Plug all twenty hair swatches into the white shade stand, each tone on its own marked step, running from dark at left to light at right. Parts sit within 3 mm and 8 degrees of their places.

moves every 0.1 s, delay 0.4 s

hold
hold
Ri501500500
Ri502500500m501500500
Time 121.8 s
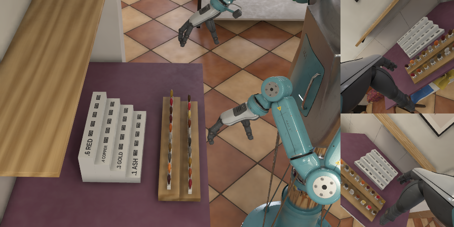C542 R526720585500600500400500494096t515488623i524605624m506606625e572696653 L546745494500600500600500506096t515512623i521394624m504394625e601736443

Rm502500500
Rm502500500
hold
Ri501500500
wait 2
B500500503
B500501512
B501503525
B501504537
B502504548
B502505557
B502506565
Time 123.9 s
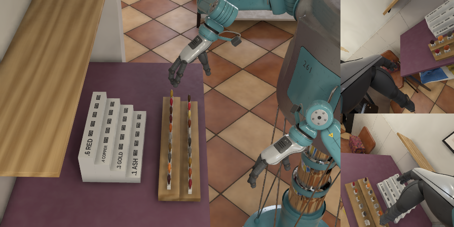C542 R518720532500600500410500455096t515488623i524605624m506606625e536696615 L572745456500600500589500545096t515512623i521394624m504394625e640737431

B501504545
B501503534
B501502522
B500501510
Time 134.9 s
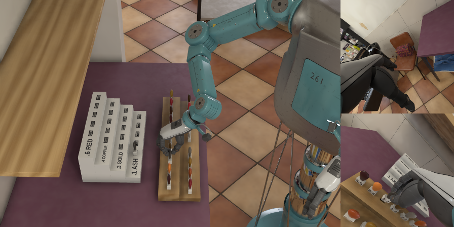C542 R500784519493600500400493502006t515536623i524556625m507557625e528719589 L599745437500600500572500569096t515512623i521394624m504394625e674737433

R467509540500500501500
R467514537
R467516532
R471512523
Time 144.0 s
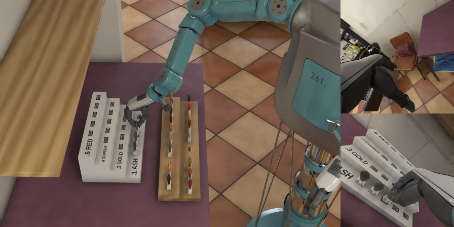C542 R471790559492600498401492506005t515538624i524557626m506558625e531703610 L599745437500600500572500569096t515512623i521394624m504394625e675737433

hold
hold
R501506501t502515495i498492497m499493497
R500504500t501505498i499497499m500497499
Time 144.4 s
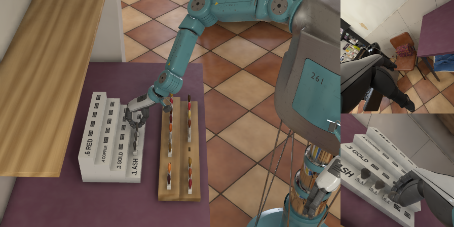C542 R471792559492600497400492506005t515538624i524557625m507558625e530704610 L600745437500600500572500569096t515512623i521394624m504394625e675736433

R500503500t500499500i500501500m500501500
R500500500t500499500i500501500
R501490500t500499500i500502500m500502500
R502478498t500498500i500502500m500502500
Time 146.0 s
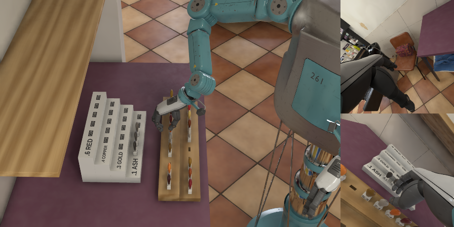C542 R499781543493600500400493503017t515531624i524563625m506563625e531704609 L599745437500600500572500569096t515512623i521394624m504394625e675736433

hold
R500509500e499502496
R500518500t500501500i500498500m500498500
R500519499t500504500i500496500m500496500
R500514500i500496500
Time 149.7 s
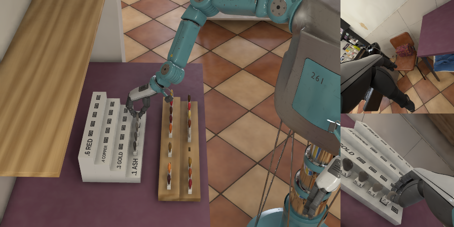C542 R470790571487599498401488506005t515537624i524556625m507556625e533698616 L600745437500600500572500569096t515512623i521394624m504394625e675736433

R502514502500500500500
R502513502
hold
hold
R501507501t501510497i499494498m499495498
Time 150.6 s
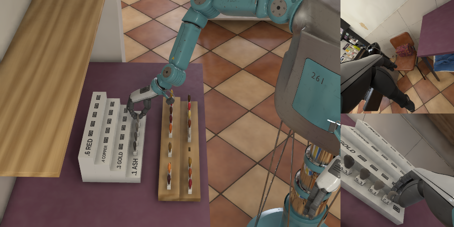C542 R471792571485599497401486506005t515537623i524557625m507557625e533699615 L600745437500600500572500569096t515512623i521394624m504394625e675736433

R502480499t500498500i500503500m500503500
R510474496t500497500i500503500m500503500
R520475491500499499500i500503500m500503500
R531479486501499498500m500502500
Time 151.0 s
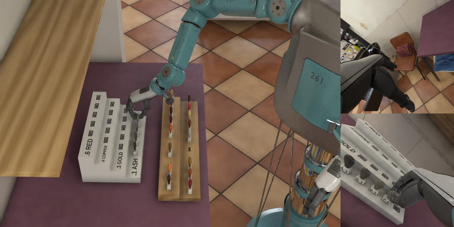C542 R471792571487599498401487505009t515535624i524559625m506559625e533699616 L599745437500600500572500569096t515512623i521394624m504394625e675736433

R541484482501499497500t501498500i500502500m500502500
R547491480
R548498481501499498500t501499501
R548505482501499498500
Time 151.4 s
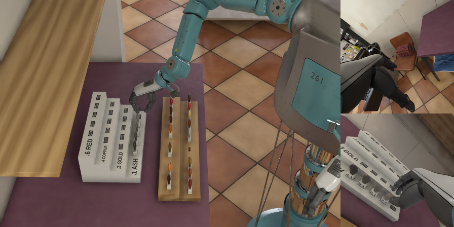C542 R477782569487599498401487505015t514532624i524562625m506562625e534692619 L599745437500600500572500569096t515512623i521394624m504394625e675736433

R548509483501499498500
R546513485501499497500e497520490
R541516488e498522489
R532516491
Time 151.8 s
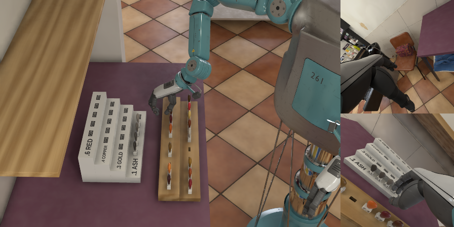C542 R496779561490599499401490503018t515530624i524563625m506563625e534690620 L599745437500600500572500569096t515512623i521394624m504394625e675736433

R524514496501500499500
R513508498
hold
hold
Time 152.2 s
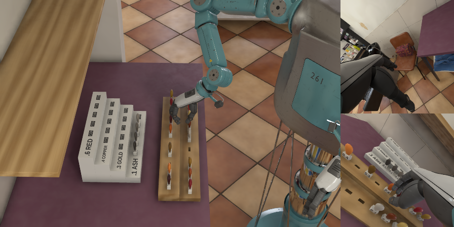C542 R515784555492600500400492502018t515530625i524563625m506563625e533699616 L599745437500600500572500569096t515512623i521394624m504394625e675736433

hold
hold
R499509500
R500518500t500504500i500497500m500498500
R501519500t500506500i500495500m500496500
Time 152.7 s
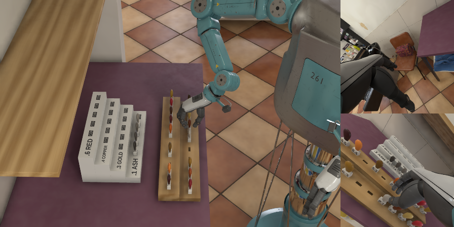C542 R519787554493600501400493502018t515530625i524563625m506563625e534704614 L599745437500600500572500569096t515512623i521394624m504394625e675736433

R500514500t500506500i500495500m500496500
R500507500t500506500i500495500m500496500
Rt500506500i500495500m500496500
Rt500502499i500499499m500501500
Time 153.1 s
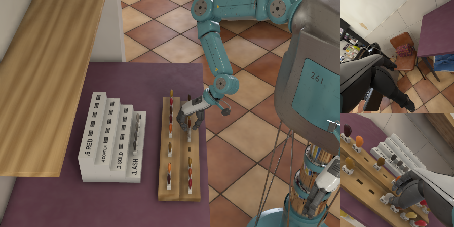C542 R519792554493600501400493502016t515532625i524562625m506563625e534706614 L599745437500600500572500569096t515512623i521394624m504394625e675736433

R500499500t501508496i499496498m500497498
R499489500t501516494i498493497m499494497
R498476501t502520492i498490497m499491496
R494463504
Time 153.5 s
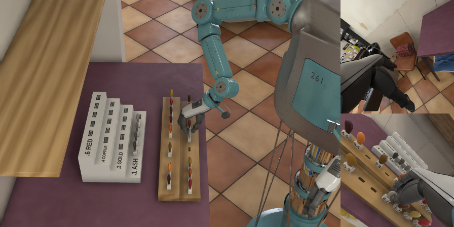C542 R519794554493600501400493502007t515536625i524558626m506559625e535708613 L599745437500600500572500569096t515512623i521394624m504394625e675736433

R489457508i498490496
R480457513
R472463519
R465474525
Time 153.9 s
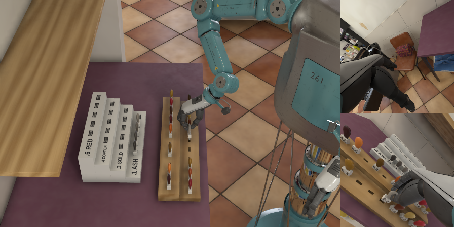C542 R519788554493600501400493502005t515538624i524558626m506559625e534705614 L599745437500600500572500569096t515512623i521394624m504394625e675736433

R460486528
R457498529
R456507529500500501500
R457515527
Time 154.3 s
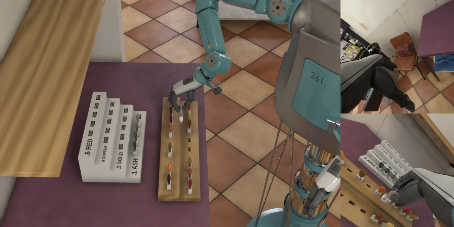C542 R511772559493600501400493502005t515538624i524557625m506559625e535688621 L599745437500600500572500569096t515512623i521394624m504394625e675736433

R458519525
R460522522
R463523518
R471521513
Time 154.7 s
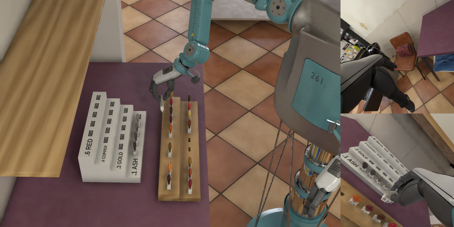C542 R491771573493600501400493502005t515538624i524558625m506559625e537677624 L599745437500600500572500569096t515512623i521394624m504394625e675736433

R479516508
R489509504500500501500
hold
R500500500
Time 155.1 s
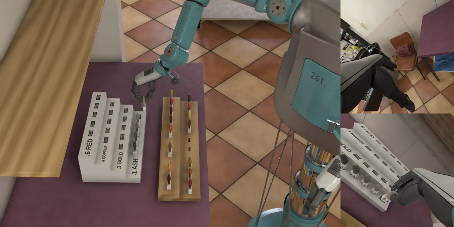C542 R477779581493600500400493502005t515538624i524558625m506559625e536682623 L599745437500600500572500569096t515512623i521394624m504394625e675736433

hold
R500501499500501500500
R501506499501506501500
R501511499503510501500
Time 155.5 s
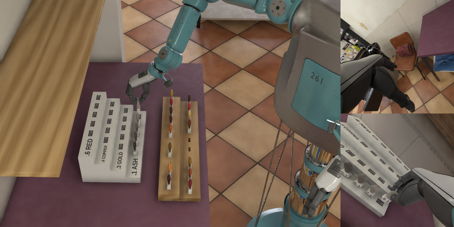C542 R471784583492600500400492502005t515538624i524557625m506559625e535687621 L599745437500600500572500569096t515512623i521394624m504394625e675736433

R501513499502508501500
R500511499
R500509500
R500508500
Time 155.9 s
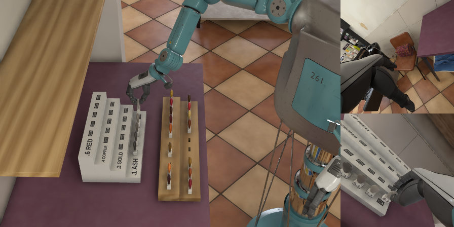C542 R471785583491600502401491507005t515538624i524557625m506559625e535688621 L599745437500600500572500569096t515512623i521394624m504394625e675736433

R500505500
Rt503517493m500491496
hold
hold
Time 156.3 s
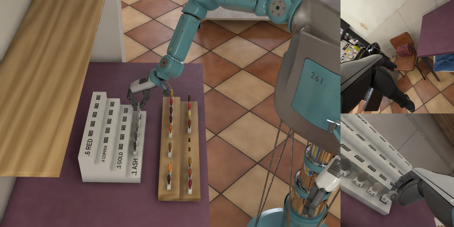C542 R471790583491600504401491512005t515538624i524557625m506559625e534693619 L599745437500600500572500569096t515512623i521394624m504394625e675736433

R501506501500500501500t503519493i497489496m499490496
R503510501499500501500
R503514501t503520492
R502514502
hold
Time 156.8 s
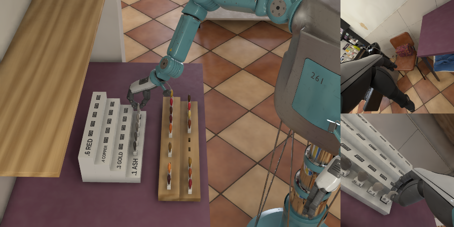C542 R471790583490599504401490512005t515538624i524557625m506559625e534694618 L599745437500600500572500569096t515512623i521394624m504394625e675736433

R503509501
hold
hold
R501506501t502510497i499494498m500495498
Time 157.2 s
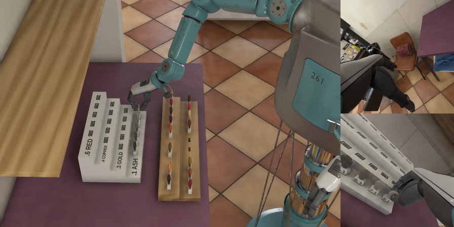C542 R472793583489599502401489513005t515539624i523558625m505558625e534696618 L600745437500600500572500569096t515512623i521394624m504394625e675736433

R500504500t500499500i500499500m500499500
R500503500i500501500m500501500
R500500500t500499500i500502500m500502500
R501490500t500499500i500502500m500502500
R503478501t500498500i500503500m500503500
R512470505500499500500t500496500i500503500m500503500
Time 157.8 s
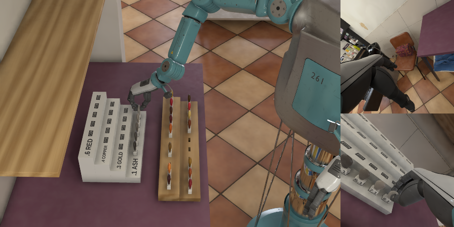C542 R471792583489599503401489513006t515538624i523558625m505559625e534695618 L600745437500600500572500569096t515512623i521394624m504394625e675736433

R523470509500497500500t500495500m500502500
R535478514500497499500m501501500
R542487517499497499500
R547496519499497498500e511474509
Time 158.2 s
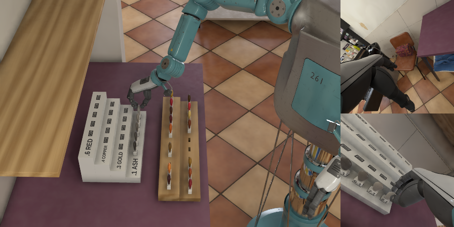C542 R472790583490599503401490512010t515536624i523560625m505561625e534692619 L599745437500600500572500569096t515512623i521394624m504394625e675736433

R548501519
R547506519500498499500
R547510519500497498500
R545514518499497498500
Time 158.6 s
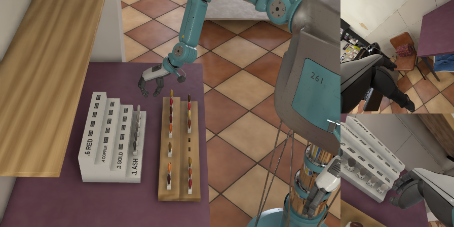C542 R485779588490599502401490509017t515531624i523563626m506563625e538677624 L599745437500600500572500569096t515512623i521394624m504394625e675736433

R540515516499497499500
R531515512
R522513508
R512508505
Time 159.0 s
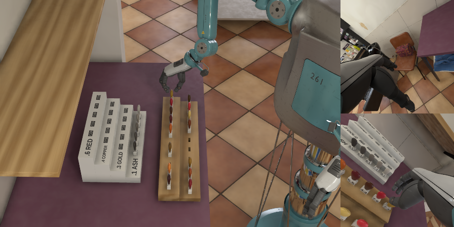C542 R503780595491600501401491505017t515531624i523563626m506563625e541671627 L599745437500600500572500569096t515512623i521394624m504394625e674737433

hold
hold
hold
R500509500500500499500
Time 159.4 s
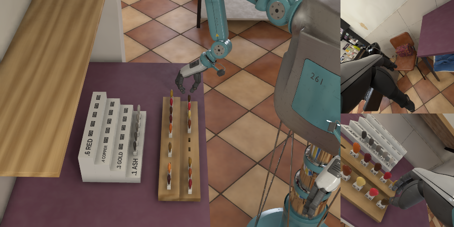C542 R519786601492600500400492502017t515531624i523563626m506563625e540674627 L599745437500600500572500569096t515512623i521394624m504394625e674737433

R500518500t500502500i500497500m500498500
R500519500t500504500i500495500m500496500
R500513500i500495500
R500507500t500504500i500494499m500496500
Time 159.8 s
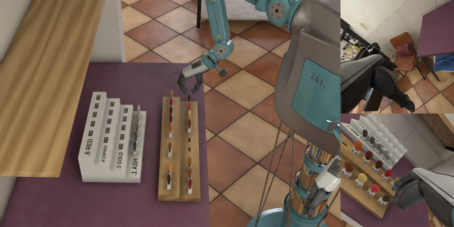C542 R520787602492600500400492502017t515531624i523563626m506563625e540675627 L599745437500600500572500569096t515512623i521394624m504394625e674737433

Rt500504500i500494499m500496500
Rt500499500i500496500m500496500
R500498500t501500500i499500500m500501500
R500487499t501508498i499498499m500498499
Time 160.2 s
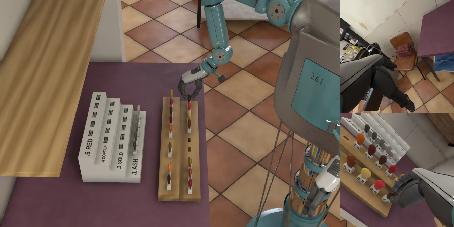C542 R520794602493600500400493502010t515534624i523559626m506560625e539681626 L599745437500600500572500569096t515512623i521394624m504394625e674737433

R498472498t502517494i499495497m500495497
R493459493t502521492i499491496m499492496
R487452487t502518493m499491496
R480454478i498490497
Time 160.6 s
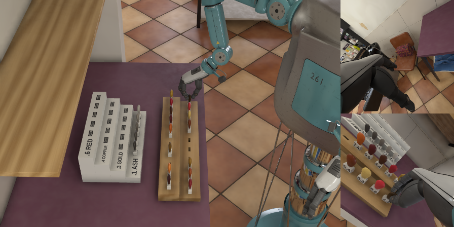C542 R520794602493600500400493502009t515533625i523556626m506558625e539681626 L599745437500600500572500569096t515512623i521394624m504394625e674737433

R473459471
R468469465
R464478461i498490496
R461488459500500501500
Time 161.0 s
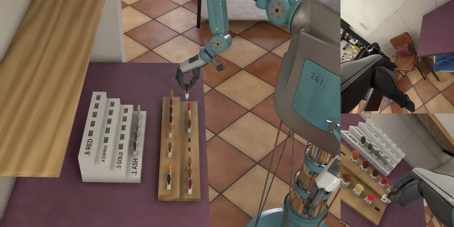C542 R517776598493600500400493502005t515537624i524556625m506558625e542667627 L599745437500600500572500569096t515512623i521394624m504394625e674737433

R460495458
R460501457
R460505457
R460508458
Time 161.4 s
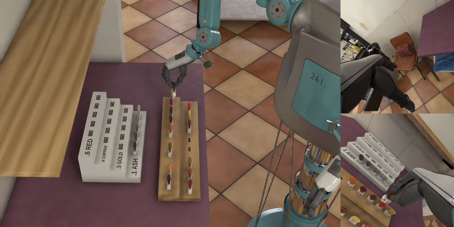C542 R503764583493600500400493502005t515537624i524556625m506557625e543660626 L599745437500600500572500569096t515512623i521394624m504394625e674737433

R461511458
R461513458
R461515459
R462516460e488543458
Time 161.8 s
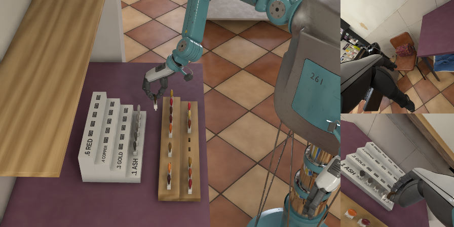C542 R485765565493600500400493502005t515537624i524556625m506557625e536677623 L599745437500600500572500569096t515512623i521394624m504394625e674737433

R465516462500500502500e489533456
R471513469
R479510478
R488505488
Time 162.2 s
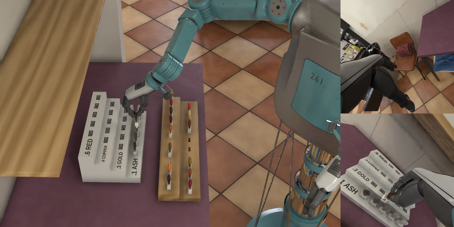C542 R469771547494600500400494503005t515537624i524556625m506557625e531701612 L599745437500600500572500569096t515512623i521394624m504394625e674737433

hold
hold
hold
hold
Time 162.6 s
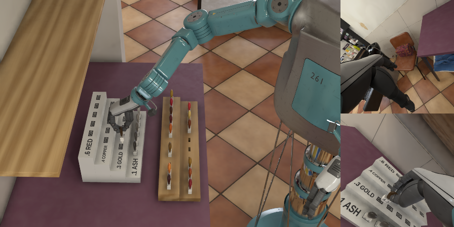C542 R458775536493600500400493503005t515537624i524556625m506557625e527712595 L599745437500600500572500569096t515512623i521394624m504394625e675736433

hold
R499500501
hold
R499500501
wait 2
